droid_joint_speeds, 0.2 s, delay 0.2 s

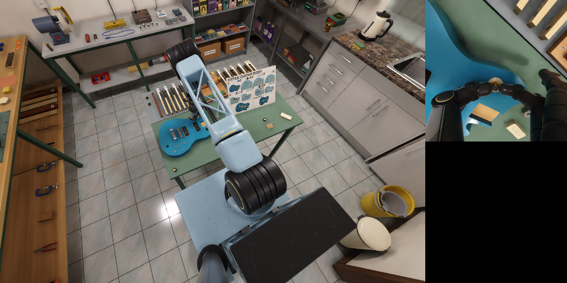R joints 0 74 -12 81 23 25 35, 791 -116 51, 3 -4 -100, 51 -86 5, 11, tips 0 -20 158, 30 96 175, 0 15 160, -30 96 175. Torso joints 819. Camera -2 172 1113, 43 -23 -87, -48 -88 0

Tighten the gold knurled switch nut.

[-0.13, 0.05, -0.18, -0.04, 0.24, 0.11, 0.58, 1.00, 0.000, 0.000, 0.000, 0.000, 0.000, 0.000, 0.000, 0.000, 0.000, 0.000, 0.000, 0.000, 0.000]
